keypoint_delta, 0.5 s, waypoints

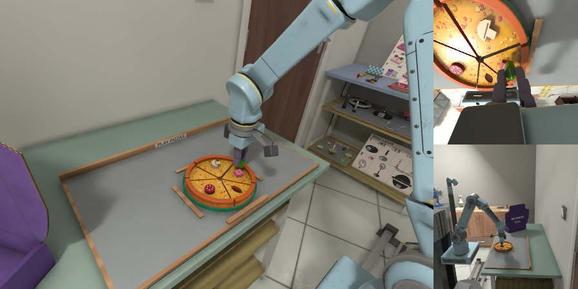R 84 367 488, 1 100 1, 63 -1 78, 16. Base. Camera 1240, 4 55 83, 100 -8 0

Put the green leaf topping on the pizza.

R493509437503499502498499494 B500500500
